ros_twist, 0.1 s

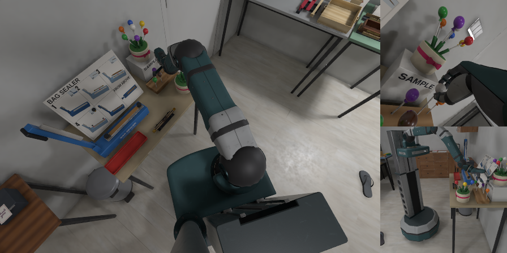R 823 118 158, 48 6 -88, 87 12 48, 23, tips 15 29 125, 22 68 127, 3 65 127. Camera -1 157 938, 40 -11 -91, -27 -96 0

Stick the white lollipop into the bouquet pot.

twist: {linear: {x: -0.134, y: -0.117, z: 0.133}, angular: {x: 0.08, y: -0.03, z: -0.13}}
gripper: {position: 0.008}
thumb: {thumb_x: 0.000, thumb_y: 0.000, thumb_z: 0.000}
index: {index_x: 0.000, index_y: 0.000, index_z: 0.000}
middle: {middle_x: 0.000, middle_y: 0.000, middle_z: 0.000}
